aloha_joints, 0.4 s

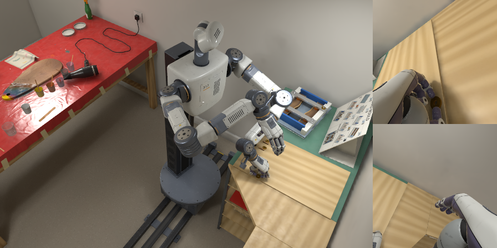R joints 102 30 -75 104 -110 97 -110, 551 -73 1222, 0 0 -100, 100 0 0, 96, tips 15 -12 123, 21 106 124, 4 106 125, -13 107 122, -28 104 102. L joints 72 10 -105 93 38 -91 119, 517 -7 845, 0 0 -100, -90 -44 0, 9, tips 17 -29 106, 18 -63 107, 6 -44 71, -10 -40 63, -21 -40 57. Torso joints 743. Base. Camera 934 -936 2296, -49 46 -74, 68 73 1
[1.264, 0.172, -1.835, 1.631, 0.656, -1.593, 2.084, 0.09, 0.017, -0.029, 0.106, 0.018, -0.063, 0.107, 0.006, -0.044, 0.071, -0.010, -0.040, 0.063, -0.021, -0.040, 0.057, 1.786, 0.530, -1.302, 1.821, -1.920, 1.697, -1.924, 1.00, 0.015, -0.012, 0.123, 0.021, 0.106, 0.124, 0.004, 0.106, 0.125, -0.013, 0.107, 0.122, -0.028, 0.104, 0.102, 0.743, 0.000, 0.000, 0.000]

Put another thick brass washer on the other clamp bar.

[1.295, 0.185, -1.800, 1.674, 0.686, -1.635, 2.068, 0.00, 0.018, -0.035, 0.104, 0.019, -0.057, 0.105, 0.006, -0.044, 0.066, -0.010, -0.041, 0.060, -0.021, -0.041, 0.054, 1.786, 0.530, -1.302, 1.821, -1.920, 1.697, -1.924, 1.00, 0.015, -0.012, 0.123, 0.021, 0.106, 0.124, 0.004, 0.106, 0.125, -0.013, 0.107, 0.122, -0.028, 0.104, 0.102, 0.743, 0.000, 0.000, 0.000]
